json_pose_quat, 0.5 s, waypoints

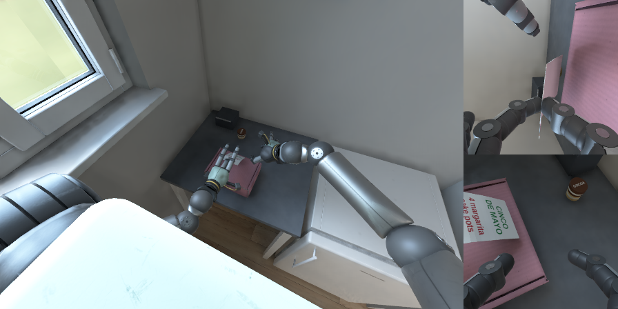R 614 146 167, 37 58 -72, 92 -33 21, 55, tips 0 -37 145, 23 103 129, 0 36 147, -23 103 129. L 515 235 155, 96 2 -27, -27 1 -96, 0, tips 0 9 144, 23 -89 140, 0 -5 146, -23 -78 145. Base. Head 26 52. Camera 121 34 783, 55 27 -79, 44 -90 0
{"right": {"position": [0.614, 0.146, 0.167], "rotation": [0.127, -0.736, -0.565, -0.351], "gripper": 0.055, "thumb": [0.000, -0.037, 0.145], "index": [0.023, 0.103, 0.129], "middle": [0.000, 0.036, 0.147], "ring": [-0.023, 0.103, 0.129]}, "left": {"position": [0.515, 0.235, 0.155], "rotation": [0.435, -0.567, 0.560, -0.420], "gripper": 0.000, "thumb": [0.000, 0.009, 0.144], "index": [0.023, -0.089, 0.140], "middle": [0.000, -0.005, 0.146], "ring": [-0.023, -0.078, 0.145]}, "base": [0.000, 0.000, 0.000], "head": [0.454, 0.909]}

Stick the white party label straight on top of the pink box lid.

{"right": {"position": [0.615, 0.146, 0.168], "rotation": [0.126, -0.736, -0.565, -0.352], "index": [0.023, 0.103, 0.130], "middle": [0.000, 0.036, 0.146], "ring": [-0.023, 0.103, 0.130]}, "left": {"position": [0.512, 0.233, 0.155], "rotation": [0.436, -0.566, 0.558, -0.421], "thumb": [0.000, 0.002, 0.142], "middle": [0.000, 0.008, 0.140], "ring": [-0.023, -0.077, 0.145]}, "head": [0.453, 0.908]}
